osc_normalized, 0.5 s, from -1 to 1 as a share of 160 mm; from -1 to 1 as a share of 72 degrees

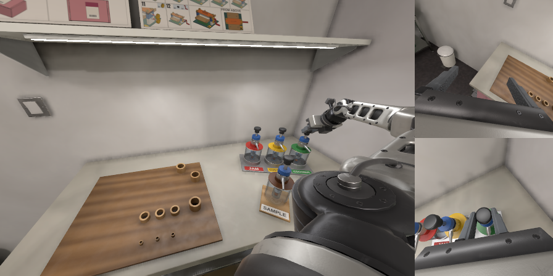R 147 -861 1074, 44 -52 -73, -77 -64 0, 32. L 450 247 1169, 82 -17 -54, -20 -98 1, 110. Base. Head -48 29. Camera 101 -67 1370, 59 -65 -48, -74 -67 0

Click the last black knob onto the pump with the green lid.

[0.000, 0.000, 0.000, -0.003, -0.002, 0.000, 0.08, 0.000, 0.000, 0.000, 0.000, 0.000, 0.000, -1.00, 0.000, 0.000, 0.000, 0.000, 0.000]
